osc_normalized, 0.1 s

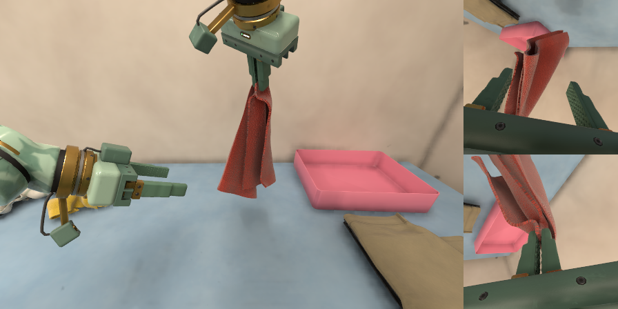R 583 -56 470, 59 -19 -79, 62 72 29, 5. L 481 114 313, 51 -73 -46, 79 61 -10, 74. Base. Head 0 28. Camera 192 0 520, 88 0 -47, 0 -100 0

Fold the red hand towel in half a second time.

[0.014, 0.001, 0.000, -0.001, -0.009, -0.021, 0.96, 0.020, -0.027, 0.031, -0.001, 0.015, 0.004, -0.27, 0.000, 0.000, 0.000, 0.000, 0.000]
